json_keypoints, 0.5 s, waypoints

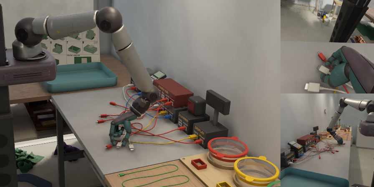R 339 -293 15, -19 -33 -92, -88 48 1, 12, tips 15 28 124, 15 66 125, 6 44 74, -10 40 66, -22 40 59. Base. Camera -230 -1652 799, 41 84 -36, 91 -42 4
{"arm": {"points": [361.8, -252.6, 126.2, 353.2, -300.3, 15.2, 324.7, -284.8, 15.5], "thumb": [15.1, 27.7, 124.1], "index": [15.0, 66.5, 125.4], "middle": [6.0, 43.7, 73.9], "ring": [-10.3, 40.1, 66.2], "little": [-21.6, 39.6, 59.3]}, "base": [0.0, 0.0, 0.000]}

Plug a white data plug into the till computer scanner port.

{"arm": {"points": [364.4, -248.4, 125.5, 356.0, -296.1, 14.5, 327.5, -280.6, 14.7], "thumb": [15.2, 27.6, 124.1], "index": [14.8, 66.3, 124.8], "middle": [5.9, 43.1, 73.6], "ring": [-10.4, 40.1, 66.4], "little": [-21.4, 39.6, 59.3]}, "base": [0.1, 0.0, 0.001]}
